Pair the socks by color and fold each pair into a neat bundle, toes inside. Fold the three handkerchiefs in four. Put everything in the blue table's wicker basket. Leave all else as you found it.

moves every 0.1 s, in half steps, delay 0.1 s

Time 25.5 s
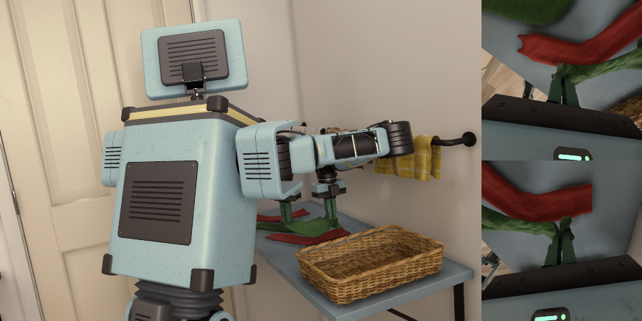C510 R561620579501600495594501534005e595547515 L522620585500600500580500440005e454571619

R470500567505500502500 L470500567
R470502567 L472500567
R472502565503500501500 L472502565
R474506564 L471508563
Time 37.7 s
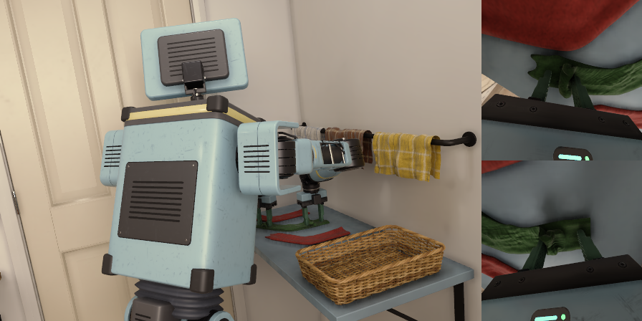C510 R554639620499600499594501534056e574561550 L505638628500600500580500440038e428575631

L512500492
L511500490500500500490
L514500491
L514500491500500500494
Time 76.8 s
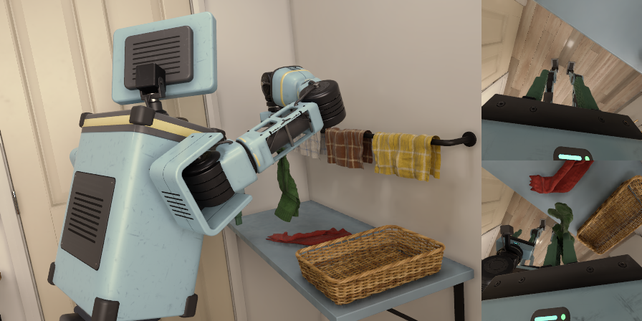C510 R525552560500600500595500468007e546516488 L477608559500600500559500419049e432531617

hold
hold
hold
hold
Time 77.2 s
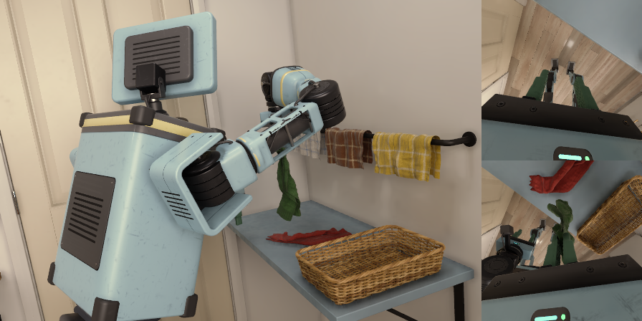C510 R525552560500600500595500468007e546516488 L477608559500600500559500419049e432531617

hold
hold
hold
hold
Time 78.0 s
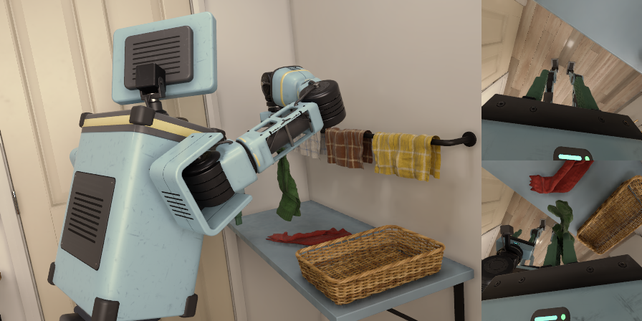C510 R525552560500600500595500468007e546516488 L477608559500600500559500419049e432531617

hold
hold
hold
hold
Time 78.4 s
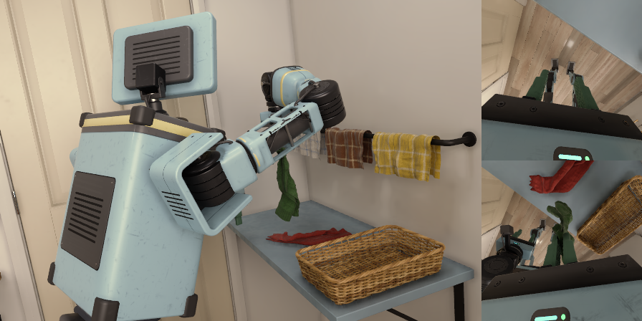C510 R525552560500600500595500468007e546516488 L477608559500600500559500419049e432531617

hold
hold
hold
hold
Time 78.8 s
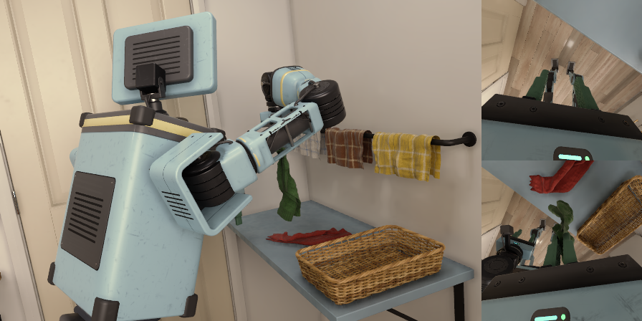C510 R525552560500600500595500468007e546516488 L477608559500600500559500419049e432531617

hold
hold
hold
hold
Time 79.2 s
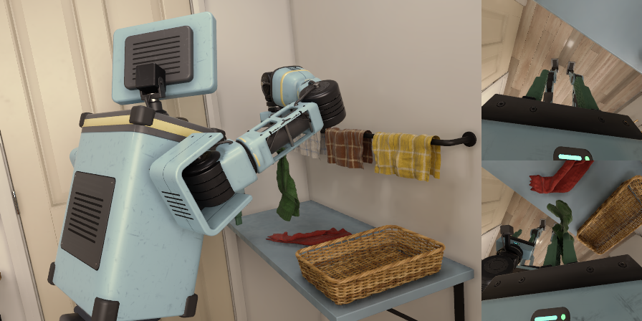C510 R525552560500600500595500468007e546516488 L477608559500600500559500419049e432531617

hold
hold
hold
hold
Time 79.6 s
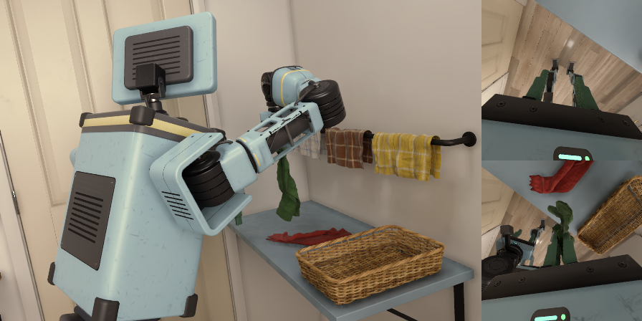C510 R525552560500600500595500468007e546516488 L477608559500600500559500419049e432531617

hold
R508498487500496500500
R520498472500492500500
R530496458500490500500
R538496451500488500500e518498449
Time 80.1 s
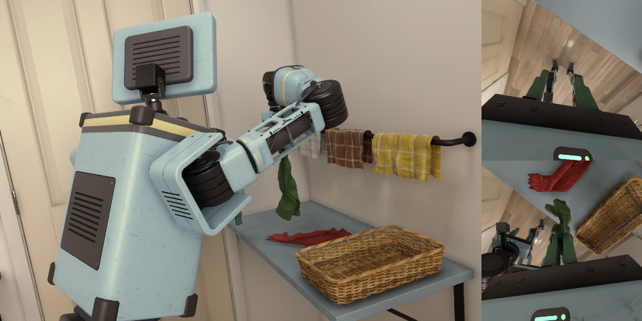C510 R528552556500600500596500472007e549517482 L477608559500600500559500419049e432531617

R541496448500486500500e515488440
R542496450500486500500e514494442
R542494451501486502500e513500447
R544496451499486503500e514510449
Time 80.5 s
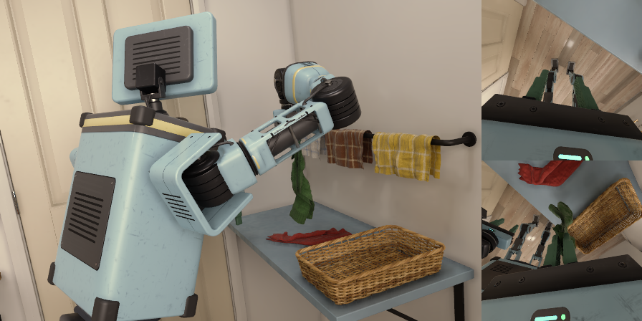C510 R537551545500600500598500482007e552516470 L477608559500600500559500419049e432531617

R545496453500486500500e511510454
R546500455500484500500e508506451
R546496455500484500500e501492449
R546498456498486501500e501498455
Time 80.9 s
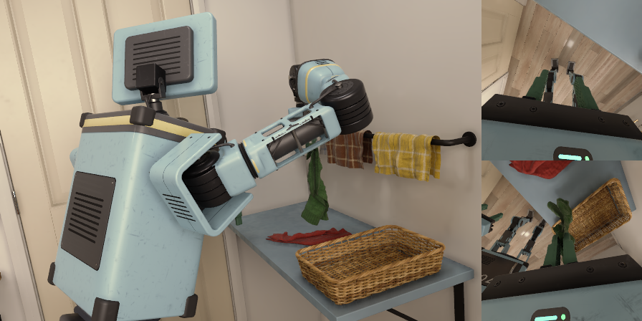C510 R547550534500600501600500493007e554516458 L477608559500600500559500419049e432531617

R547500458500486500500
R549498460500484500500
R551500459500482500500
R552500461500480500500
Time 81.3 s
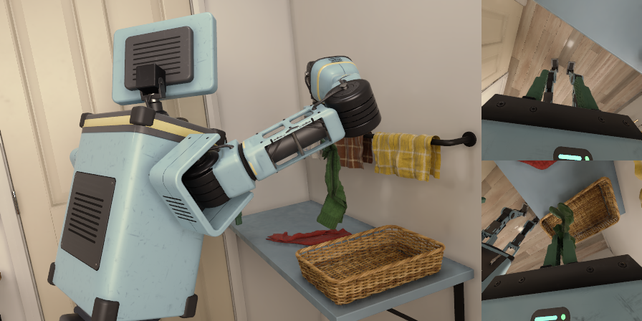C510 R558550525500600500600500505007e555519450 L477608559500600500559500419049e432531617

R553500463500480500500
R554500466499480498500e496498472
R557500468499482498500e494488477
R557498468500482500500e495494480
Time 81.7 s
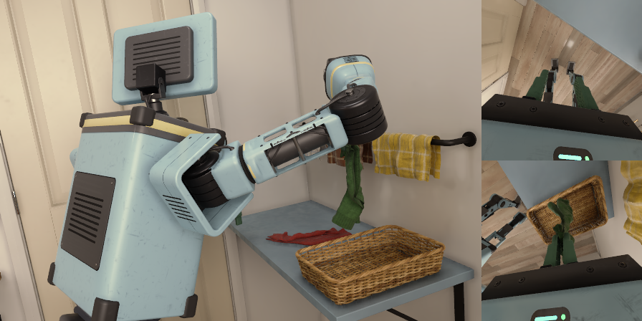C510 R570550517500600500598500520007e554519444 L477608559500600500559500419049e432531617

R553500471500482500500
R548500475500484500500
R538498482500488500500
R527500486500492500500
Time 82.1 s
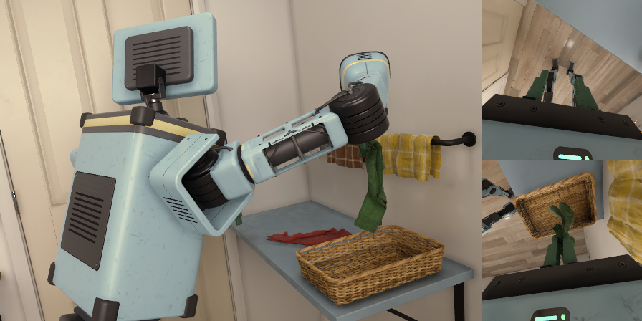C510 R581550510500600500595500532007e554520443 L477608559500600500559500419049e432531617

R513500494
R504500499499498498500
hold
hold
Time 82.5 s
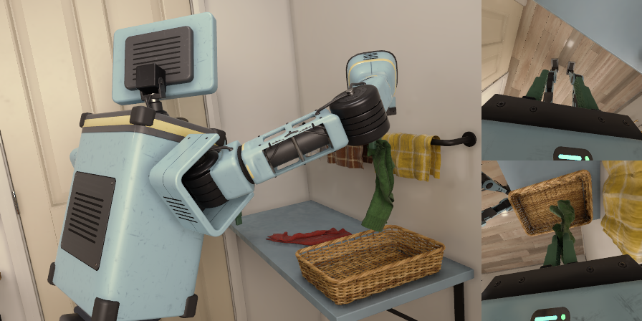C510 R584550509500600500594500534007e554521442 L477608559500600500559500419049e432531617

hold
hold
hold
hold
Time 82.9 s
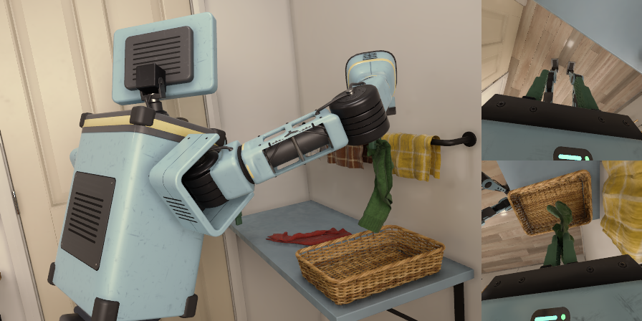C510 R584550509501600500594499534007e554521442 L477608559500600500559500419049e432531617

hold
hold
hold
hold
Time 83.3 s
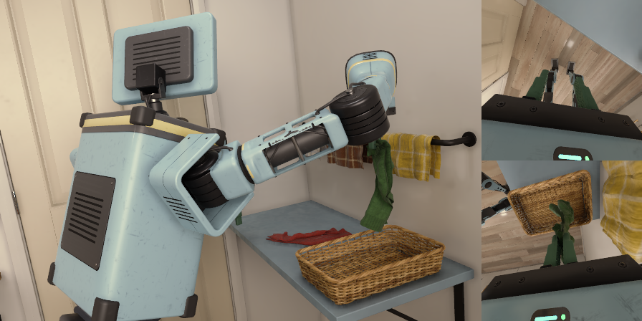C510 R584550509501600500594499534007e554521442 L477608559500600500559500419049e432531617

hold
hold
hold
hold
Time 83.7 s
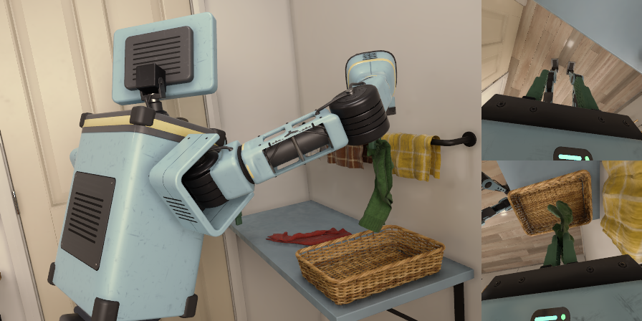C510 R584550509501600500594499534007e554521442 L477608559500600500559500419049e432531617

hold
hold
hold
hold
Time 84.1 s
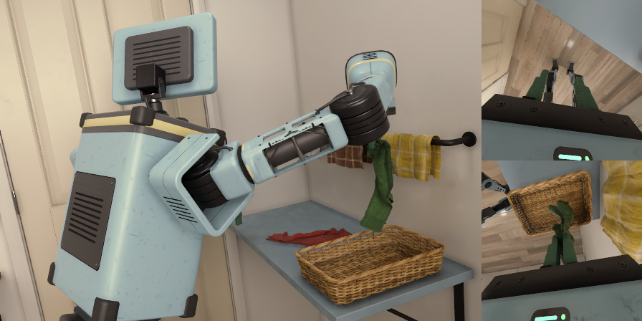C510 R584550509501600500594499534007e554521442 L477608559500600500559500419049e432531617

hold
hold
hold
hold
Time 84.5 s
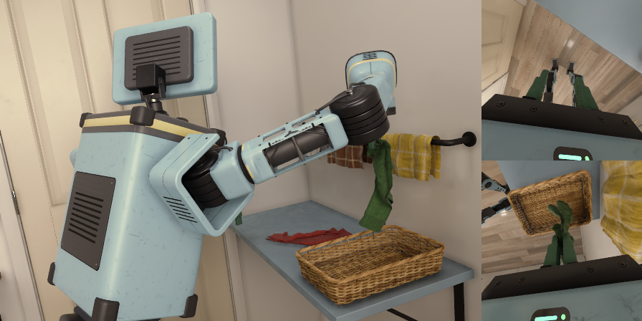C510 R584550509501600500594499534007e554521442 L477608559500600500559500419049e432531617

hold
hold
hold
hold
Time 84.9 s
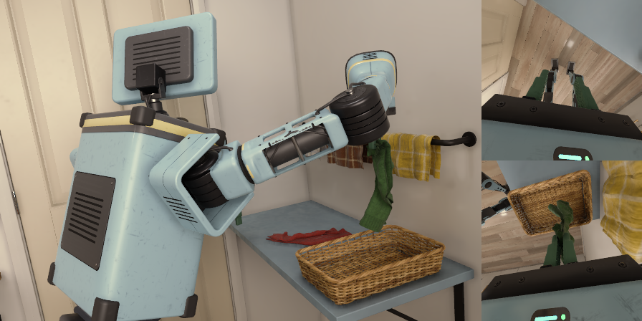C510 R584550509501600500594499534007e554521442 L477608559500600500559500419049e432531617

hold
hold
hold
hold
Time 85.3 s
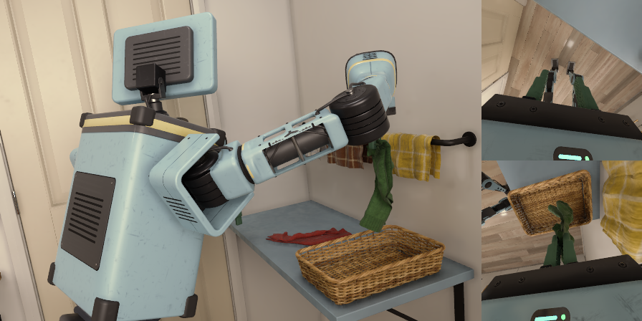C510 R584550509501600500594499534007e554521442 L477608559500600500559500419049e432531617

hold
hold
hold
hold
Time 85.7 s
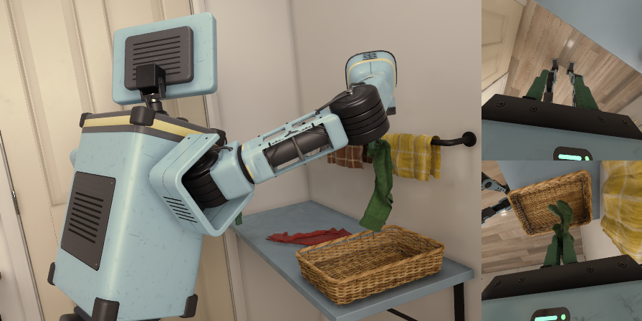C510 R584550509501600500594499534007e554521442 L477608559500600500559500419049e432531617

hold
hold
hold
hold
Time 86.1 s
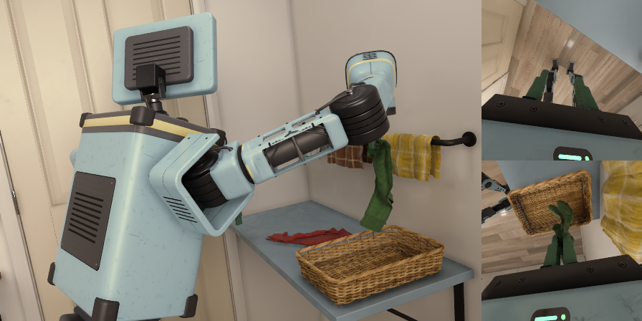C510 R584550509501600500594499534007e554521442 L477608559500600500559500419049e432531617

hold
R506510498
R514520497501500502500
R520530495
R523536494
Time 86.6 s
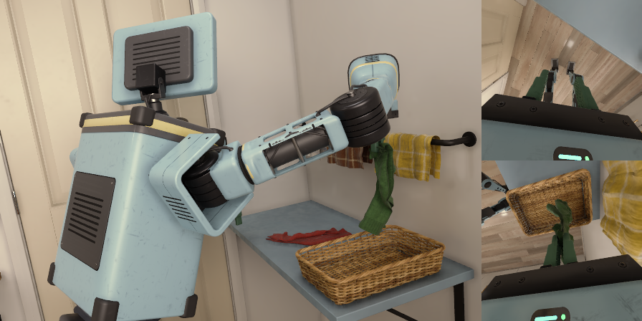C510 R586554509500600500594500534007e555522442 L477608559500600500559500419049e432531617

R521540495
R518540496
R511540496
R507542495
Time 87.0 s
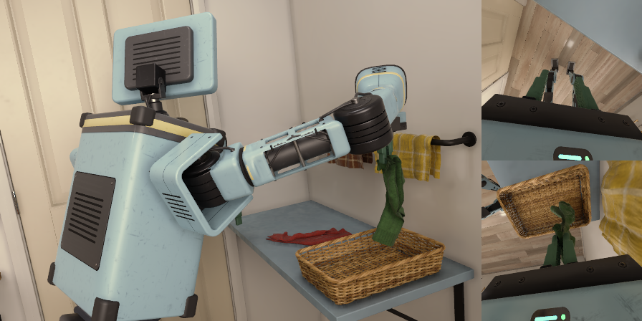C510 R590563508500600500594500534007e556526441 L477608559500600500559500419049e432531617

R504544494
R501544496
R501544497
R499542498e501510491
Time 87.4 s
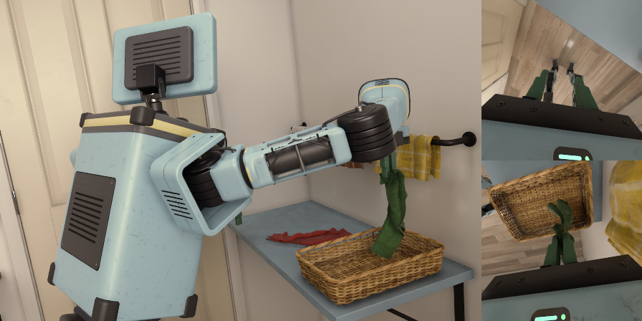C510 R591573507500600500594500534007e556531439 L477608559500600500559500419049e432531617

R492538496e497504486
R485532493e499512485
R473528490e496512476
R464528487
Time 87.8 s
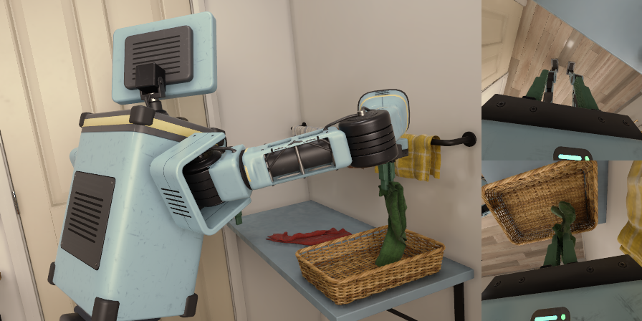C510 R587581505500600500594500534007e556533435 L477608559500600500559500419049e432531617

R461524486
R461530486
R464526487
R466526488
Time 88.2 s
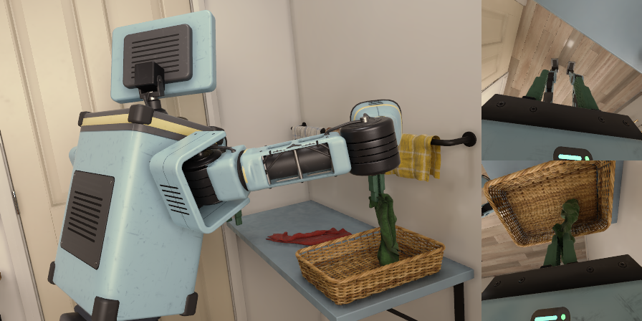C510 R579586502500600500594500534007e555535429 L477608559500600500559500419049e432531617

R468528488
R468528488
R468528488
R468526488
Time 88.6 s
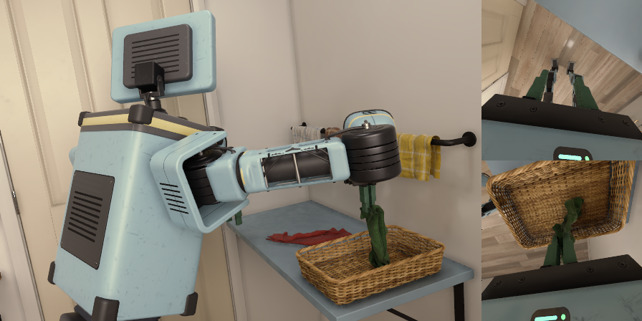C510 R572592500500600500594500534007e553538425 L477608559500600500559500419049e432531617

R468524488
R473522490
R480516492
R485512494
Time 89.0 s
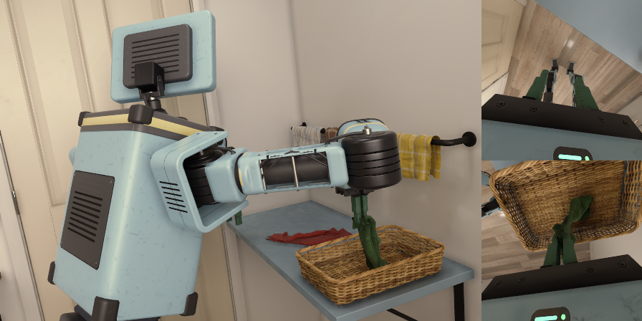C510 R566597498500600500594500534007e552540422 L477608559500600500559500419049e432531617

hold
R497502499
hold
hold
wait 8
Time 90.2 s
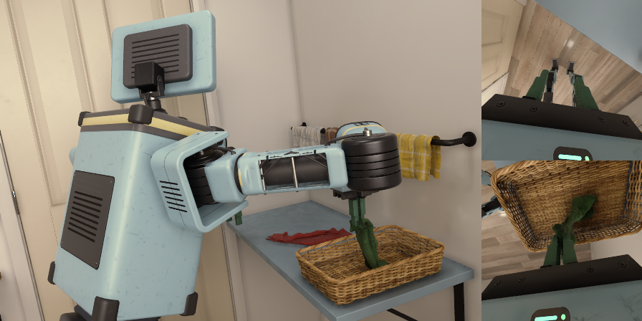C510 R565598497500600500594500534007e552540421 L477608559500600500559500419049e432531617

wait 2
R493504498499500503500
R485510494
R478516491499500503500
R473520488499500504500
R471522489498500505500
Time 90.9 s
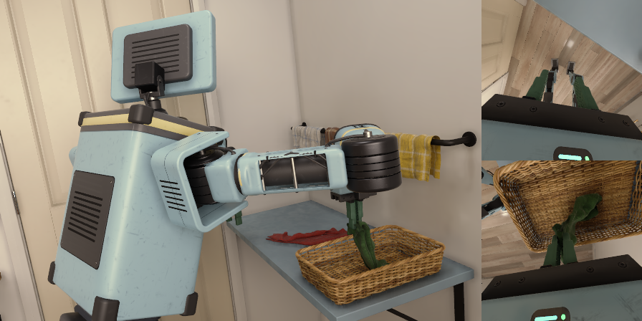C510 R561601496498600499594502534007e551541420 L477608559500600500559500419049e432531617

R471524489498500505500
R473524488498500505500
R475524488498500505500
R475524488499500504500
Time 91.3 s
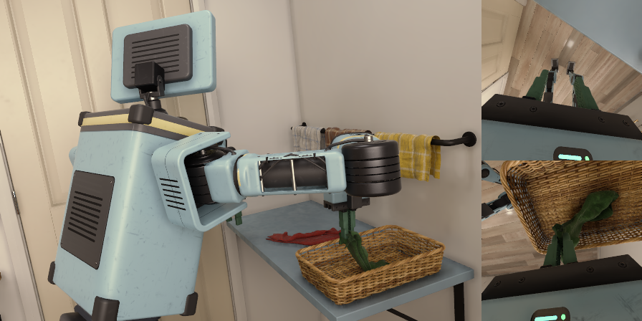C510 R555606493494600498594506534007e551543418 L477608559500600500559500419049e432531617

R473526490499500504500
R473526490498500507500
R473526490497500510500
R475526490497500510500
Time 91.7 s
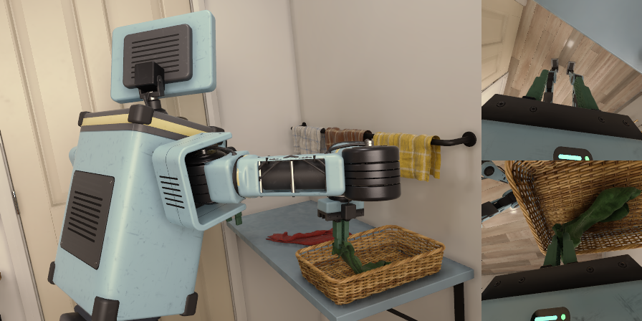C510 R550612491490599496594511534007e550545417 L477608559500600500559500419049e432531617

R477526489495500510500
R477526489495500510500
R480522492497500510500
R485518494e502496499
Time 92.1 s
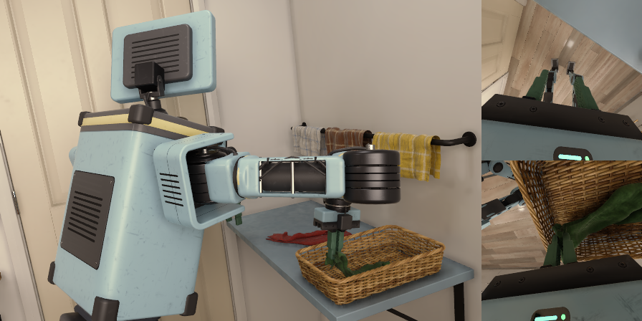C510 R544617489482598493592519533007e550546417 L477608559500600500559500419049e432531617

R490512495499500504500e502494499
Re500502500
hold
R500502500
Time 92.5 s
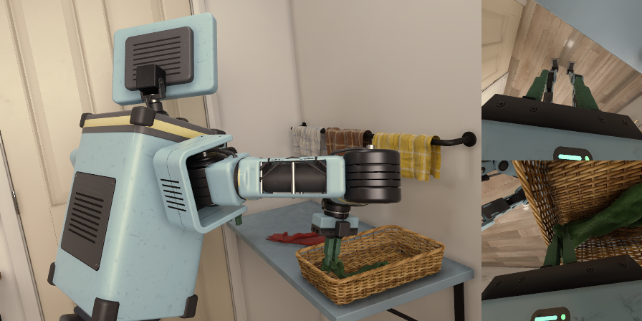C510 R543619488480598493592521533007e551546417 L477608559500600500559500419049e432531617

hold
hold
hold
R508486504499500498500
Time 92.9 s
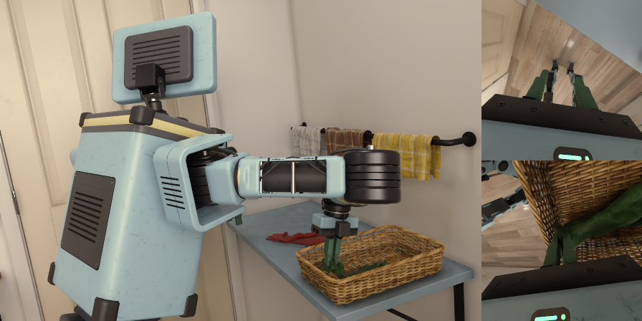C510 R543620488480598493592521533007e551546417 L477608559500600500559500419049e432531617

R517470507501498497500
R525454510502498495500
R527444510502500495500
R525438510501500496500
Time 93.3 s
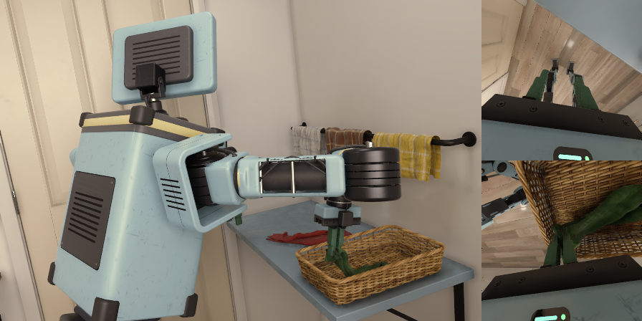C510 R547610490483598494592518534007e550544417 L477608559500600500559500419049e432531617

R520438508500500494500
R513438506502498493500
R506438504502498493500
R503436503502500493500
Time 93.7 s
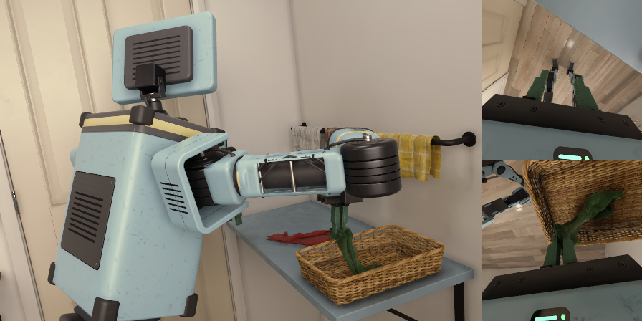C510 R550596491488599495593513534007e550541417 L477608559500600500559500419049e432531617

R501434502504500492500e497478497
R501434502503500490500e497478497
R501434502503500490500e499480498
R498434501503500490500e496480501
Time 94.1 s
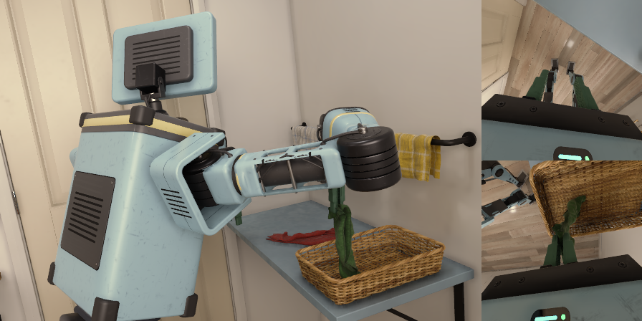C510 R550582492495600498594505534007e550536416 L477608559500600500559500419049e432531617

R498434501504500492500
R496436499502500493500
R493436498
R485432494
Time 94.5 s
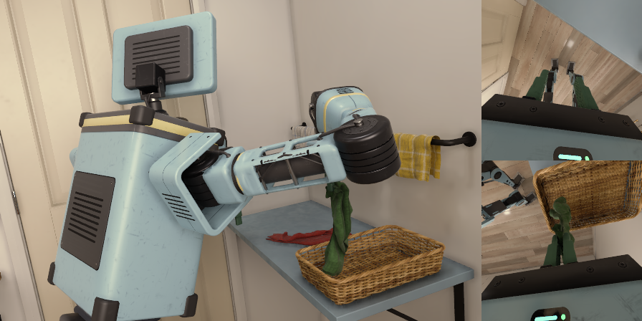C510 R549567492500600500594500534007e549532417 L477608559500600500559500419049e432531617

R478428493
R471432489
R466440488e494472502
R461458486
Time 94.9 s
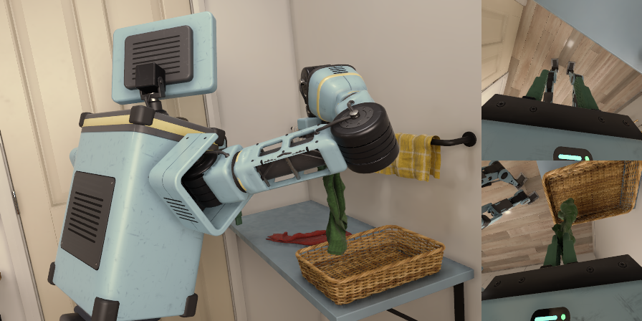C510 R543552489500600500594500534007e549527418 L477608559500600500559500419049e432531617

R456474483
R444486479499500503500
R431492473
R426494471498500505500
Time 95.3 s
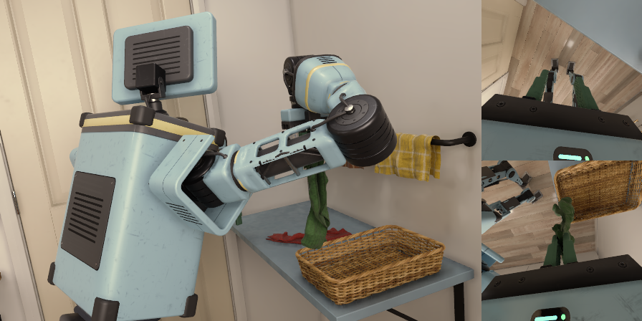C510 R531548485499600499594501534007e547525416 L477608559500600500559500419049e432531617

R429496474498500507500
R452502483496500508500
R473512490497500510500
R486534496496500512500
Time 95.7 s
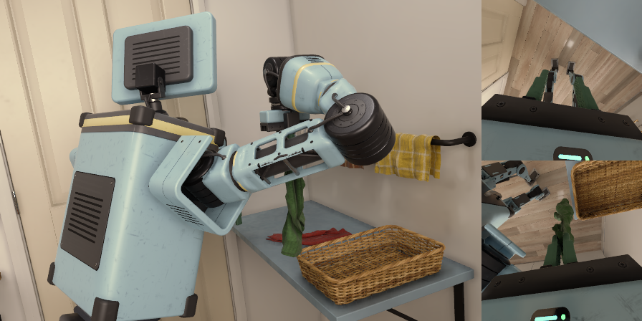C510 R520549481494600498594507534007e546525415 L477608559500600500559500419049e432531617

R493556498494500515500e499522484
R495572498494500515500
R495578498496498514500
R496576499494500515500
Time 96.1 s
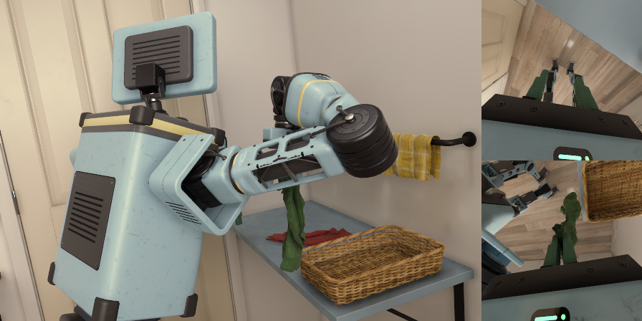C510 R518564480483598494592518534007e546531412 L477608559500600500559500419049e432531617

R497570499494500515500
R498566501495500517500
R498564501495500517500
R501564502495500517500
